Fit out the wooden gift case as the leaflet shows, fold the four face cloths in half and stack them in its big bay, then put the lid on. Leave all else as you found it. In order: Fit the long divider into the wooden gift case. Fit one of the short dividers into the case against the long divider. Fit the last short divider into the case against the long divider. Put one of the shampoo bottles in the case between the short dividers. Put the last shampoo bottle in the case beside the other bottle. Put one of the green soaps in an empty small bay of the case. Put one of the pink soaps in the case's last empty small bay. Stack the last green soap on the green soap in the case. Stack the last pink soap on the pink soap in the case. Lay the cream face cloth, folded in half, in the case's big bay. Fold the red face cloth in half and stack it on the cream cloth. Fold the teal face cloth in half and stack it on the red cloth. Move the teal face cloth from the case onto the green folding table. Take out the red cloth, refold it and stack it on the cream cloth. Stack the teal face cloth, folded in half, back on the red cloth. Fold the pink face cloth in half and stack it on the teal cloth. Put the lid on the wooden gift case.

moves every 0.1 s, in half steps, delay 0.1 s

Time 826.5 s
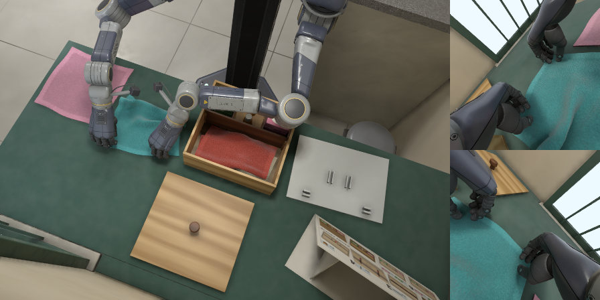C568 R424776363500600500496500400012t515533624i521560625m504560625r488561622l473563609e419745464 L464776357500600500567500574012t515467624i521440625m504439625r487439622l473437610e561724367

Ri500502500 L502498502
hold
R502502502i500502500 L502504502
R502504502 L502508502
L502508502
L500506500
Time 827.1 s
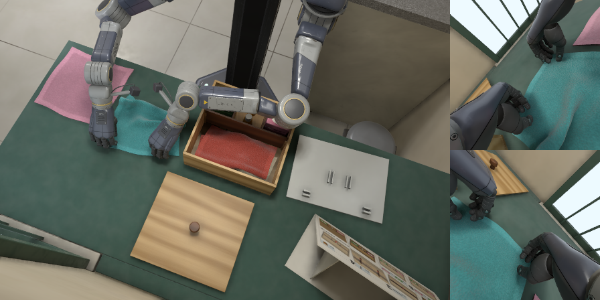C568 R424776363500600500496500400012t515534625i521561625m504561625r488561622l473563609e419745464 L464776357500600500567500574012t515467624i521440625m504439625r487439622l473437610e561724367

R500504498i500501501 L498506498
R498504496t500498500 L497504494m500500501
R495502493i500501501 L493504489t500499500i501498500
R491502491 L488504483m500499501
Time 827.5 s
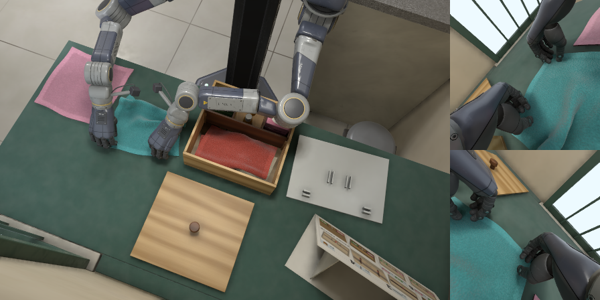C568 R423776363500600500496500400012t515533625i521560625m504560625r488561622l473563609e419745463 L463776357500600500567500574012t515468625i521441625m504441625r487439622l473437610e560724367

R487502487m500502501 L486504478m500498501
R485502486 L486504478t500497499m500497501
R485502486t499500500 L486504476t500496499i500498501
R485502486m499502501 L484502476i500497501m500497501
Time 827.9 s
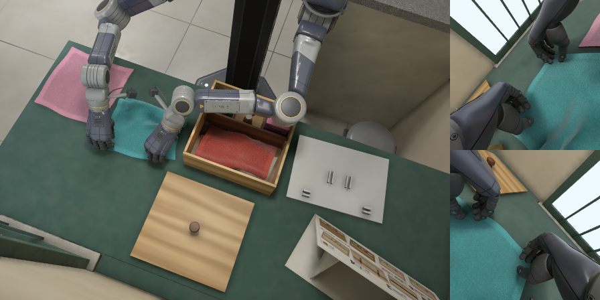C568 R421776360500600500496500400012t515532624i521560625m504560625r488561622l473563609e418744461 L460776353500600500567500574013t515469625i521440625m504441625r487439622l473437610e557724368

R487502487 L484502476t500496499m500497501
R487502487t499500500i500503500 L484504476
R485502486m500503501 L484504476m500497501
R485502486 L484504476
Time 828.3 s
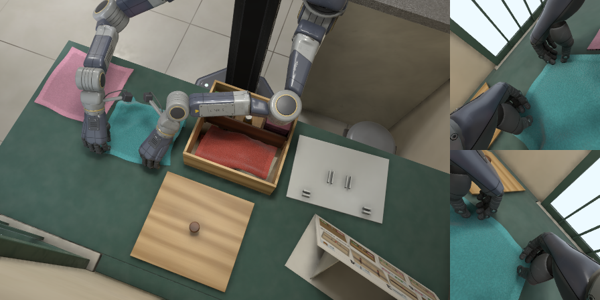C568 R418776358500600500496500400012t515533624i521560625m504560625r488561622l473563609e418743459 L456776348500600500567500574011t515466624i521440625m504440625r487439622l473437610e553723369

R485502486t499500500i501503501 L484504476
R485502486 L485504474
R485502486 L485502474m500496502
R488502485t499500500 L485502474i499497502
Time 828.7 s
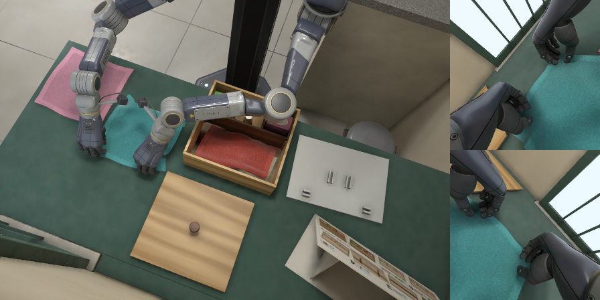C568 R415776355500600500496500400013t515533624i522561625m504561625r488561622l473563609e417741456 L453776343500600500567500574011t515466624i521440625m504440625r487439622l473437610e549722371

R488504485 L484504476t500499500
R485504486 L484504476
R485502486t499501500i500502501 L484504476i500496501
R485502486 L486504476m499497501
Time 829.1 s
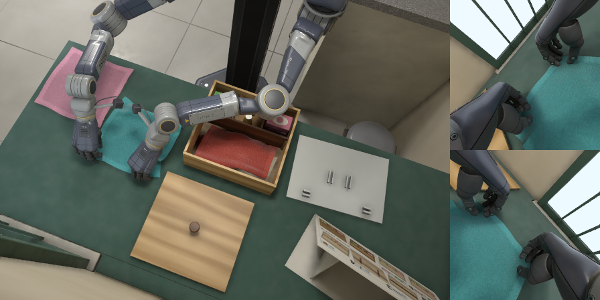C568 R412776352500600500496500400013t515533624i522561625m504561625r488561622l473563609e417740453 L449776338500600500567500574011t515466624i520441626m504439625r487439622l473437610e544721373

R487502487m500502502 L486504478t501500500i501495500
R489502489i499502500 L488504481
R491504491i499502500 L492504483
R493504493 L495504487i500496501
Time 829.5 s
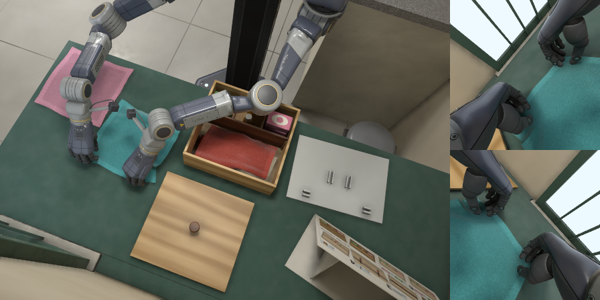C568 R409776349500600500496500400012t515533624i521561626m504560626r488561622l473563609e417739451 L446776334500600500567500574012t515467624i521439625m504439625r487439622l473437610e539720375

Ri500501500m500503501 L499504492
hold
Lt499500500
Rm500504501
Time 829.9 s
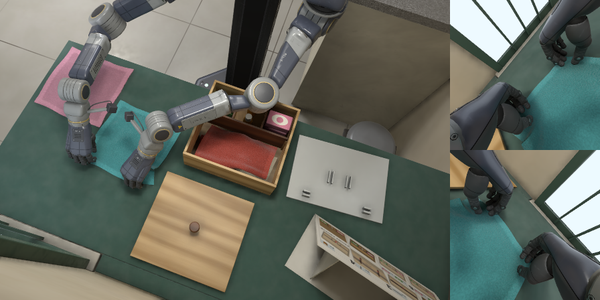C568 R409776348500600500496500400012t515533624i521561625m504560625r488561622l473563609e417738450 L445776332500600500567500574013t515467624i521438625m504439625r487439622l473437610e538720376

Rt500499500 Lm501497502
R500500500m500504501 L502502500
R502492502 L504492500
R505482507t500496500i500503501m499506501r500503500l500503500 L506482505t500503500i500496501m500495501r500498500l500498500
R509474511498498500500i500502500 L509474509t500503500i500497500m500495500
R514470518t500496500i500503500m500503499r500504500l500504500 L514470518t500504500i500499499m500498499r500496500l500497500
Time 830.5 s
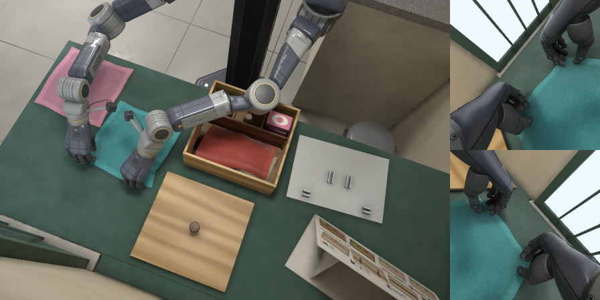C568 R409773349500600500496500400019t515530624i521564626m504566626r488563622l473565609e416738451 L446774333500600500567500574019t515469624i521435626m504435627r487437622l473435610e540719375

R519476526t500495500i500505500m500503499r500506500l500506500 L519474526t500506500i500497499m500497499r500494500l500494500
R523484533i500504500m500501499r500504500l500504500 L522482535t500504500i500498500m500499499r500496500l500496500
R524488535t500492500i500508500m500506500r500508500l500508500 L524488537t500509500i500492500m500493499r500491500l500491500
R526490537t500497500i500503500m500502500r500503500l500503500e499506528 L524492537t500503500i500497500m500497500r500497500l500497500
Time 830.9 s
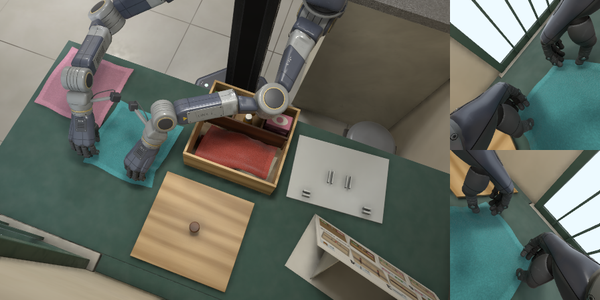C568 R413769356500600499497499400029t515525624i521569626m504569625r487569622l473571609e416740457 L450769339500600500567501574028t515475624i521431626m504432625r487431622l473429610e546719371

R526494537500502502500t500492500i500508500m500508500r500508500l500508500e499508530 L524496539t500508500i500492500m500491500r500492500l500492500
R526498537t500497500i500502500m500503500r500503500l500503500 L524498539500502500500t500503500i500498500m500497500r500498500l500498500e525500489
R526502537500502500500t500492500i500507500m500507500r500507500l500507500 L524502539500504500500t500508500i500493500m500493500r500493500l500493500
R522504537500504500500t500497500i500502500m500502500r500502500l500502500 L522504537498504500500t500503500i500498500m500498500r500498500l500498499
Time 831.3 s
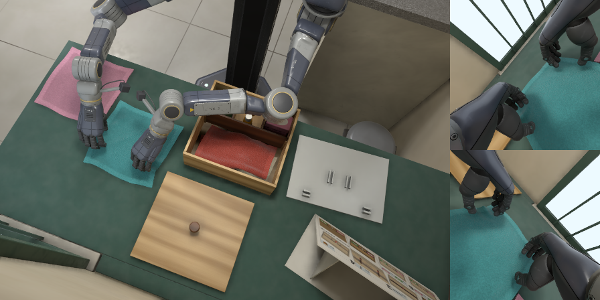C568 R418769363499600499495499400041t515519624i521575626m504575625r487576622l472578609e417742464 L454769347499600499568501573041t514481624i521425626m504425625r487425622l473423610e552720368

R519510532t500495500i500505500m500505500r500505500l500505500 L519510532t501505500i500495500m500495500r500494500l500494499
R516514524498502500500 L514512522500502500500
R509516513 L509518511i500497500
R506516505 L506518505
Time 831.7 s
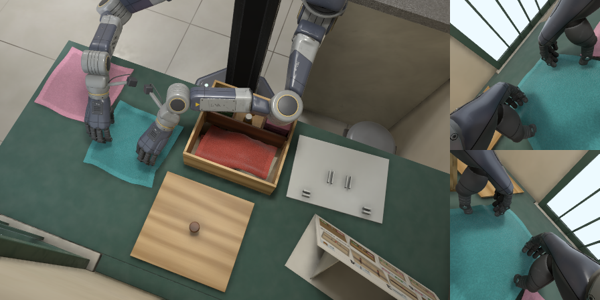C568 R421772369499600498493498400051t514514624i521579626m504580625r487580622l472583609e420747469 L457772352499600499569501572050t515486624i521420626m504420625r487419622l473417609e555723368

Lt500501500
R502502500 L502502502
hold
hold
R502500500 L502500500
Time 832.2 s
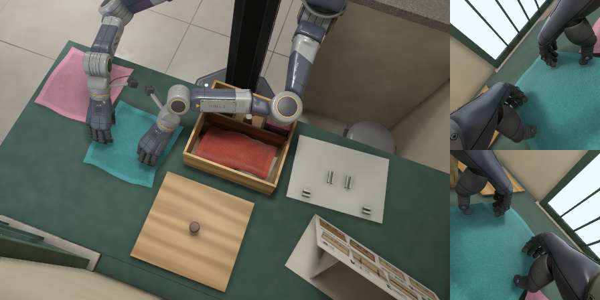C568 R421773369500600498493498400051t514514624i521580626m504580625r487581622l472583609e420747469 L457773353500600499569501572051t515487624i521420626m504420625r487419622l473417609e555724368

R500508498 L502510498
R500512498 L500518496
L500516498
R502500500 L502508500
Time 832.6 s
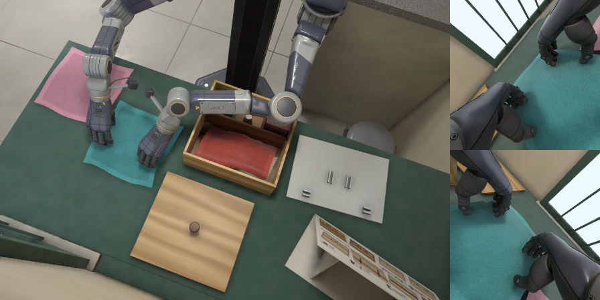C568 R421775368500600498493498400051t514514624i521580626m504580625r487581622l472583609e421748469 L457776352500600499569501572052t515487624i521420626m504420625r487419622l473417609e555725369

R502500500 L502506500
L502508500
R502502500
R502502500
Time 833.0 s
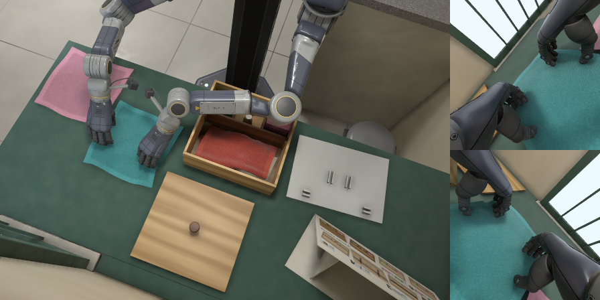C568 R421776368499600498493498400051t514514624i521580626m504580625r487581622l472583609e421748469 L457776352499600499569501572052t515487624i521420625m504420625r487419622l473417609e555725369

R502502500 L504504500t500499500i500499500
R502502500t501506500i500495500m500495500r500496500l500497500 Lt500495500i500504500m500504500r500504500l500506500
R502502500r500495500l500496500 Li500505500m500505500r500505500
R502502500i500495500m500495500r500495500 Lt500495500r500505500l500506500
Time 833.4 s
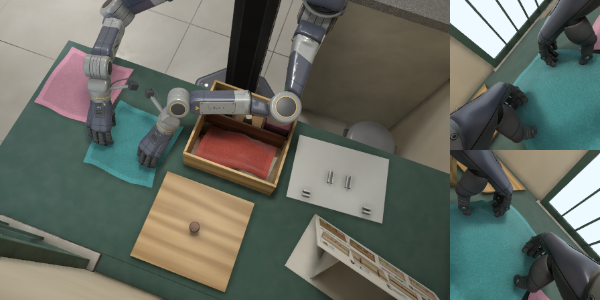C568 R421776368499600498493498400046t515516624i521577626m504577625r487578622l472580609e421749469 L457776352499600499569501572049t515486624i521422626m504422625r487422622l473421609e555725369

R502504500t500505500i500494500m500495500r500495500l500496500 Lt500495500i500505500m500505500r500505500l500506500
Rt500505500i500493500m500495500r500495500l500496500 L502506500t500495500i500506500m500505500r500505500l500506500
Ri500493500m500494500r500495500l500496500 Lm500505500r500506500l500506500
Rt500506500i500493500m500494500r500495500l500496500 Lt500499500i500506500m500505500r500506500l500505500
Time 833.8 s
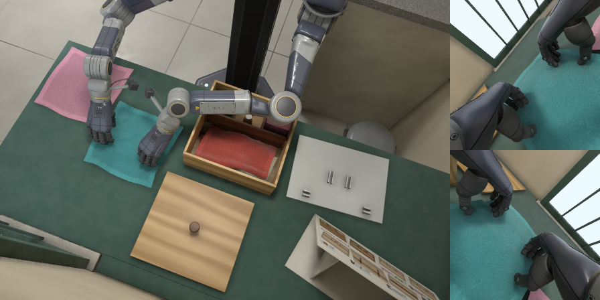C568 R421776368499600498493498400039t514517625i521571626m504572626r487572622l472575609e421749469 L457776352499600499569501572043t515485625i521426626m504427625r487428622l473428609e555725369

Ri500492500m500494500r500495500l500496500 Li500507500m500505500r500506500l500505500
R500506502t501506499i500492499m500494499r500495500l500496500 L504506500m500505500r500506500l500504500
Rt501507500i500491499m500494500r500495500l500495500 Li500508499m500505500r500506500l500504500
R500504502t501503500i500491499m500494500r500495500l500495500 Li500509499m500505500r500506500l500504500
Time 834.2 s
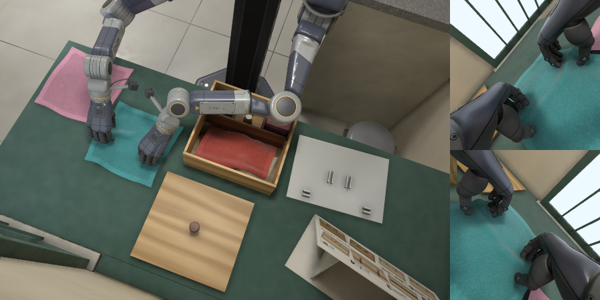C568 R421776368499600498493498400031t515519625i521564626m504565625r487565622l472570609e421749469 L457776352499600499569502572040t514486625i521431626m504432626r487436622l473434609e555725369

Rm500495500r500495500l500495500 Lm500506500r500506500l500504500
Ri500492499m500494499r500495500l500494500 Li500507500m500506500r500506500l499504500
Ri500492499m500494499r500495500l500494500 Li500506500m500506500r500506500l499504500
Rm500495500r500495500l500494500 L506504501i500507499m500506499r500506500l500504500
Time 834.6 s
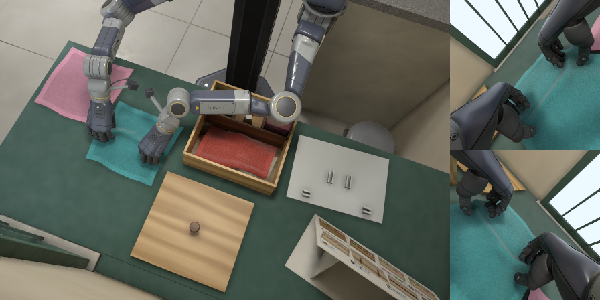C568 R421776368500600498493498400024t515519625i522557626m504558625r487559622l472563610e421749469 L456776352499600498569502572034t514486625i522437626m504436626r487443622l472439609e555725369

R502504502i499492499m500495500r500495500l500494500 Li499509499m500507499r500506500l500504500
Ri499493499m500495500r500494500l501494500 L504506500i499508499m500507499r500506499l500504500
Ri499492498m500495500r500494500l501494500 Li499507500r500506499l500504500
Rm500495500r500494500l500494500 L506506501t501499500i500508499m500506500l500504500
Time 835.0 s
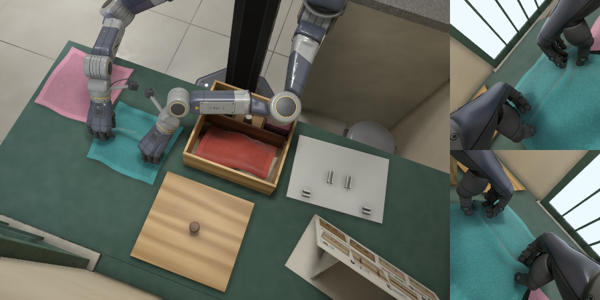C568 R421776368500600498493498400019t514519625i521553626m504553625r487552622l473556610e421749469 L456776352499600499569502572028t514486625i521443627m504442626r487450621l472444609e555725369

Ri500494498m500495500r500495500l500494500 Li500509498m500506500l500504500
Rt501511498i500498499m500499499l500495500 Li500509498m500506500l500504500
Rt502521496i499494498m501497498 Lm500506499l500505500
Rt503530492i498490496m501495497 Lm500506500
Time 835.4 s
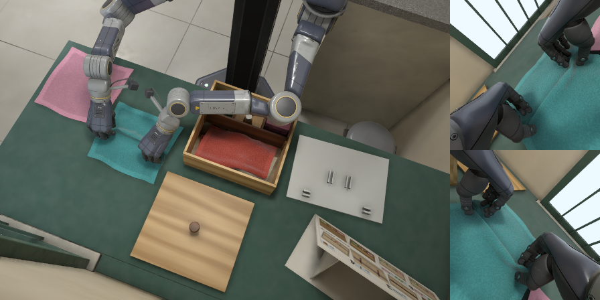C568 R421776368499600498493498400007t515526624i521547624m504549625r487548622l472549610e421749469 L456776352499600498569502572020t515485625i521452625m504448626r487453621l472449609e555725369

Rt502528491i498488495m501493497 L506508501t501486499i499503499m500503499
Ri499486494 Lt501476496i499506497m500505497
Rt502525491m500493497 Lt502467493i499511495m500507496
R502504500t502526491m500492497 L504506500t502471491i499511494m501508496
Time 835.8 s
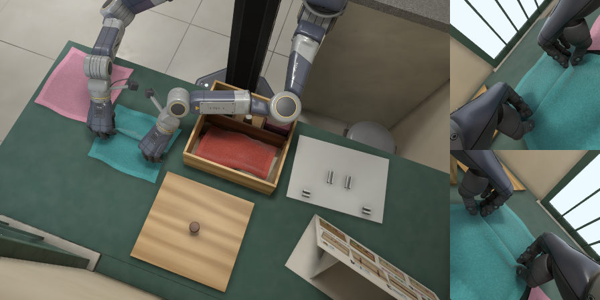C568 R421776368500600498493498400002t515530624i521546624m504548625r487547622l472549610e421749469 L457777352499600499569501572003t515472624i520456623m504452624r487453621l472451609e555725369

Lm501507497
Rt503527491m501492497 Lt503475491m501507497
L504506498
Lt502476492
R498506502 L504508498
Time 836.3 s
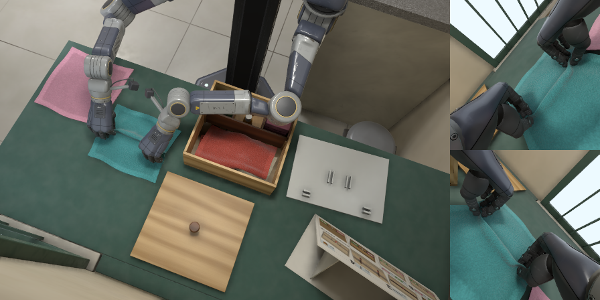C568 R421776368499600498494498400002t515530624i520547624m502547625r487547622l472549610e421749469 L457777352499600499569502572001t515470624i520454624m505453624r487453621l472451609e555725369

hold
hold
R498504502t503527490
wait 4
R498506502
hold
hold
R498494502 L502498498
R498484502 L504488500
R498474502 L504476500
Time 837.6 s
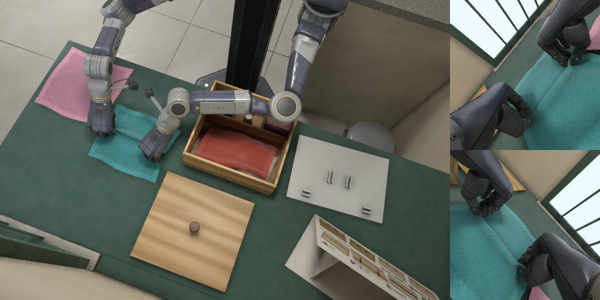C568 R421775368499600498493498400002t515530624i520547625m502547626r487547622l472549610e420748469 L457776352500600499569501572001t515470624i520454624m505453625r487453621l472451609e555725369

R500466502 L504466500i499513494
R502460502502500502500 L504460502
R502456502 L504458502498500500500
R502454500 L504452500t502476491
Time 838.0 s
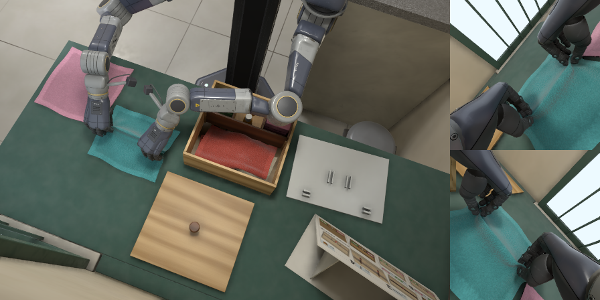C568 R421768368499600499493499400002t515530624i520547625m502547625r487547622l472549610e418744467 L457769352499600499569501572001t516470624i521455624m506453625r487453621l472451609e555722368

R502452500 L504450500t502475491e499472494
R504448502 L504448502e499470494
R504446502 L506446503e494472495
R504446502 L506446503e496472496
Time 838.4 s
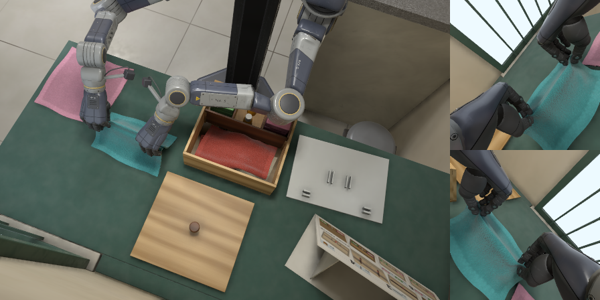C568 R421758368499600499493499400002t515530624i520547625m502547625r487547622l472549610e415739464 L457758352499600498569502572000t516469624i521454624m506453625r487453621l472451609e554716367

R504444502 L506446503
R506446503e483464486 L506446503
R506446503e485462486 L506446505
R510446503500498500500e488466485 L510446505
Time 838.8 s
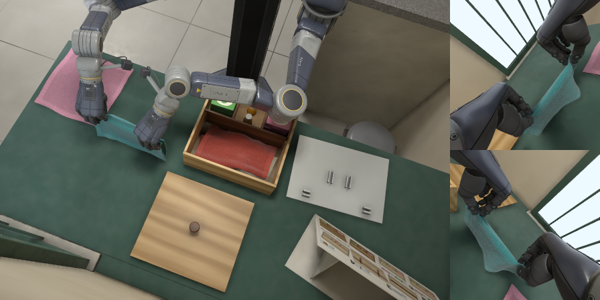C568 R421746368499600499493499400002t515530624i520547625m502547625r487547622l472549610e411732462 L458747352499600498569502572000t516469624i521454624m506453625r487453621l472451609e554710366

R512446503e490470485 L513446505500498500500
R516448504500498500500e492472483 L515448506
R516448504e492470485 L517448506498498500500
R516450504498498500500e494472485 L517450506
